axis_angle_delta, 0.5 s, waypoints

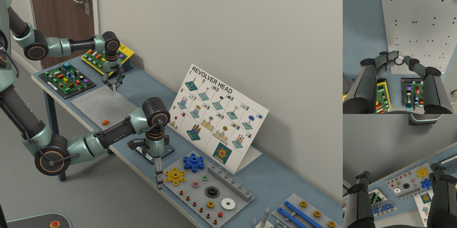R 509 -358 243, 0 0 -100, 0 100 0, 126, tips 0 -75 146, 12 74 147, -12 74 147. L 518 343 83, 3 1 -100, -94 -35 -4, 15, tips 0 17 145, 12 -13 146, -12 -18 147. Base. Camera 229 -1244 1245, 27 72 -64, 95 -30 6

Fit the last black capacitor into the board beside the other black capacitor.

right position: 0.0 0.0 0.0; rotation: -0.55 -0.83 0.00 0.1
left position: -6.2 10.0 0.0; rotation: 0.00 0.00 -1.00 54.6; gripper: 0.0; thumb: 0.0 -0.8 -0.3; index: 0.0 0.2 -0.1; middle: 0.0 1.0 -0.3
base: 0.0 0.0 0.0
